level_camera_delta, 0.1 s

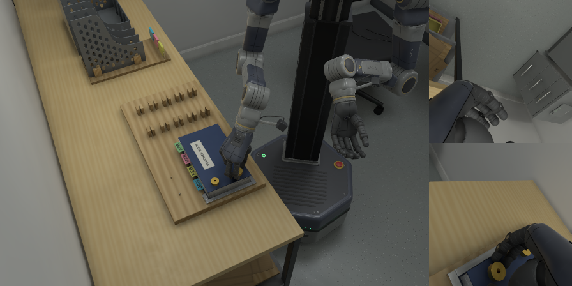R 39 1001 765, 0 100 1, -54 1 -84, 29, tips 14 25 124, 25 69 126, 5 69 125, -10 42 57, -22 41 51. L 371 863 723, 16 -2 -99, 6 -100 3, 30, tips 15 -24 124, 21 -69 126, 4 -69 125, -13 -70 122, -28 -72 109. Base. Camera 1843, -3 75 66, 100 3 0

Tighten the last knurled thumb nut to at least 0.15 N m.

R499500499499451500502t500500500m501501501r500500505l501499504 L500500499500500500501t500500500i500500500m500500500r500500500l500500500 B500500500
